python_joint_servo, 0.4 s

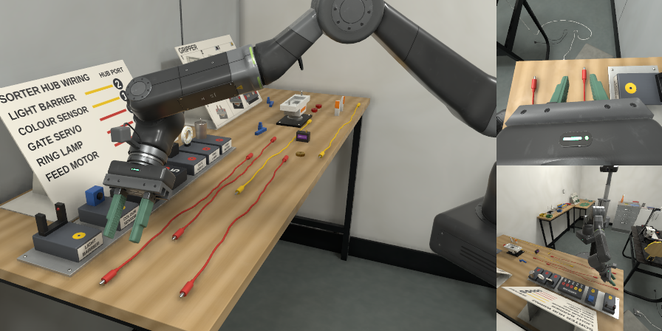R joints -59 68 38 47 66 93, 362 695 72, -45 53 -71, 77 63 -2, 40. Torso joints 460. Base. Camera -293 855 465, 78 -49 -39, -53 -85 0
arm.servo_j([-1.022, 1.188, 0.664, 0.818, 1.147, 1.616])
arm.gripper.move(0.040)
torso.move(0.460)
base.move(0.000, 0.000, 0.000)

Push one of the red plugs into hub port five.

arm.servo_j([-1.031, 1.209, 0.667, 0.831, 1.078, 1.632])
